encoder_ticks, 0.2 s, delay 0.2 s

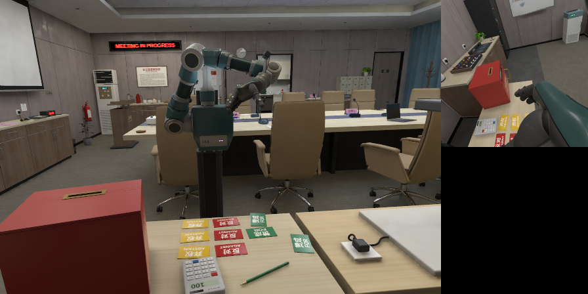R joints 153 -17 -107 84 -63 115 17, 411 126 441, 75 -13 -65, -21 -98 -5, 96, tips 15 -12 123, 21 106 124, 4 106 125, -13 107 122, -28 104 102. Torso joints 607. Camera 1323 -25 511, -97 6 -23, 7 100 -3
3792,1860,835,2999,1332,3352,2237,96,15,-12,123,21,106,124,4,106,125,-13,107,122,-28,104,102,607

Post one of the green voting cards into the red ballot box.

3794,1862,835,2996,1331,3355,2231,96,15,-12,123,21,106,124,4,106,125,-13,107,122,-28,104,102,565
